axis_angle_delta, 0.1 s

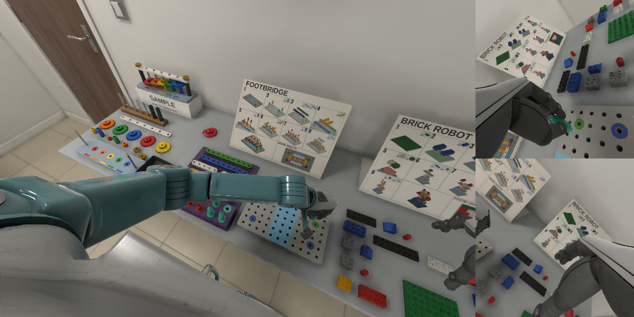R 383 -295 253, 0 0 -100, 100 0 0, 96, tips 15 -12 123, 21 106 124, 4 106 125. L 444 -76 89, 6 -5 -100, -70 71 -8, 6, tips 15 -37 123, 24 -56 125, 5 -58 125. Base. Camera 110 33 670, 58 28 -77, 43 -90 0

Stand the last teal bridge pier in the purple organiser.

right position: 0.0 0.0 0.0
left position: -1.5 5.2 1.6; rotation: 0.27 0.96 -0.09 0.2; gripper: 0.0; thumb: 0.3 -2.5 -1.1; index: -0.4 1.6 -0.7; middle: 0.0 1.5 -0.8
base: 0.0 0.0 0.0
